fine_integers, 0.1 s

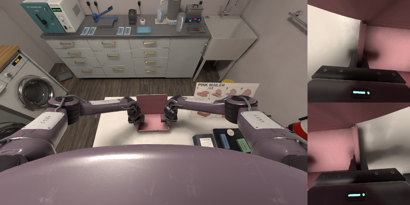R 408 -105 30, 0 -1 -100, 2 -100 1, 9. L 403 120 20, 0 0 -100, 2 -100 0, 9. Base. Head 0 60. Camera 123 0 838, 50 0 -87, 0 -100 0
40799,-10478,2982,31335,386,44,868,40277,12012,2038,-31411,-351,-27,892,0,0,0,14,10464

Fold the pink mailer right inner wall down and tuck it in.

40791,-10385,2411,31390,388,25,423,40285,11969,1872,-31370,-411,-51,420,-12,5,-2,17,10459
